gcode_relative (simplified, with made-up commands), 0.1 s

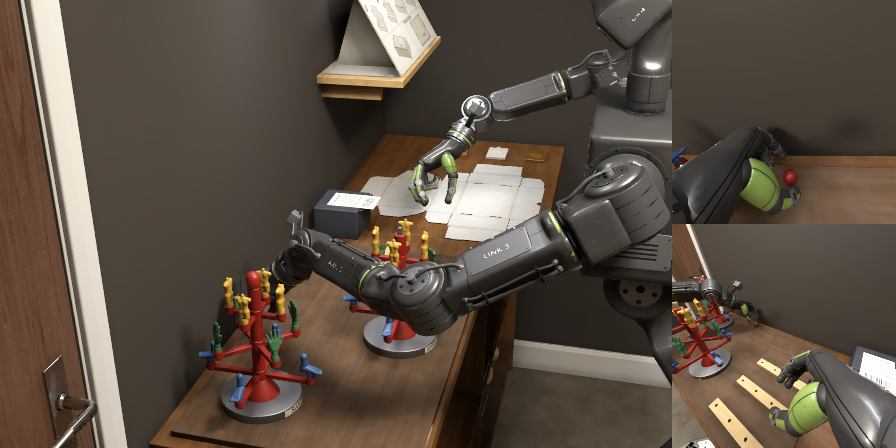R 413 -314 163, -19 58 -79, 95 31 0, 34, tips 15 22 124, 23 71 125, 6 72 125, -10 41 66, -22 39 60. L 687 73 58, 17 -36 -92, -91 -41 0, 27, tips 15 -18 125, 15 -76 125, 7 -43 74, -10 -41 66, -22 -39 60. Base. Camera 82 1457 926, 27 -87 -42, -96 -29 -3

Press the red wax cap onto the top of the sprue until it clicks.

T1 G91 G1 X0.2 Y2.0 Z0.4 A0.0 B0.0 C0.0 S33.8
T2 G91 G1 X-0.2 Y1.1 Z-1.1 A0.0 B0.0 C0.0 S26.9
